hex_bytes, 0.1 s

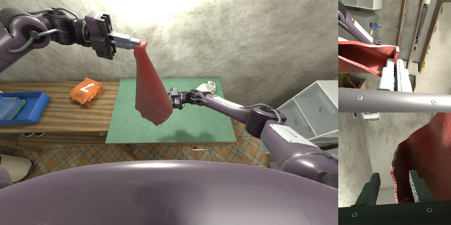R -68 557 405, -99 -7 -9, 9 0 -100, 46. L -97 226 363, 98 17 -9, 17 -98 4, 3. Base. Head 0 60. Camera 853, 0 87 50, 100 0 0

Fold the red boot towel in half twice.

7FA80385380080080093D800800800800800800FF1800800800800800
